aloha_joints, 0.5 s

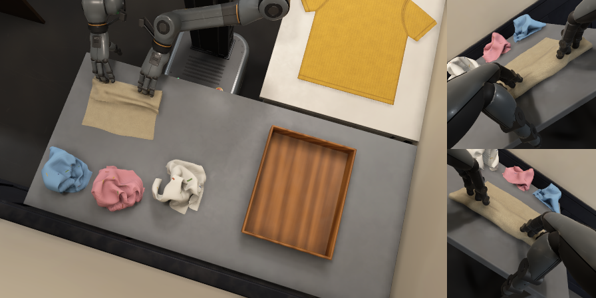R joints -31 21 -23 111 1 -29 22, 381 -204 28, 11 17 -98, 99 8 12, 96, tips 16 -12 122, 29 105 124, 6 107 125, -18 107 121. L joints 10 22 -77 91 -33 -58 96, 384 -63 29, 12 -17 -98, -99 6 -13, 96, tips 17 13 122, 29 -106 123, 6 -107 125, -18 -107 121. Torso joints 819. Base. Camera 783 347 1165, -19 -6 -98, -30 95 0
[0.175, 0.376, -1.342, 1.594, -0.569, -1.016, 1.675, 1.00, 0.017, 0.013, 0.122, 0.029, -0.106, 0.123, 0.006, -0.107, 0.125, -0.018, -0.107, 0.121, -0.541, 0.374, -0.402, 1.930, 0.024, -0.515, 0.386, 1.00, 0.016, -0.012, 0.122, 0.029, 0.105, 0.124, 0.006, 0.107, 0.125, -0.018, 0.107, 0.121, 0.819, 0.000, 0.000, 0.000]

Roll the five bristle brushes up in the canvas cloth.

[0.195, 0.370, -1.323, 1.583, -0.538, -1.006, 1.654, 1.00, 0.017, 0.013, 0.122, 0.029, -0.106, 0.123, 0.006, -0.107, 0.125, -0.018, -0.106, 0.121, -0.500, 0.376, -0.402, 1.916, 0.040, -0.541, 0.391, 1.00, 0.017, -0.013, 0.122, 0.029, 0.106, 0.123, 0.006, 0.106, 0.124, -0.018, 0.107, 0.121, 0.819, 0.000, 0.000, 0.000]
